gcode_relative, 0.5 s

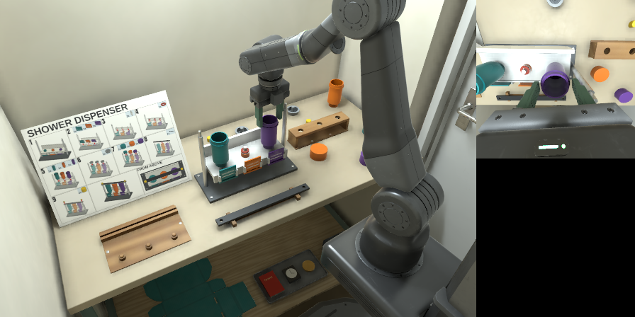R 541 27 194, 0 0 -100, -2 -100 0, 62. Base. Camera -230 614 907, 63 -39 -67, -54 -84 -3

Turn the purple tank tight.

G91 G1 X0.1 Y0.3 Z-0.1 A0.2 B0.0 C0.4 S40.7
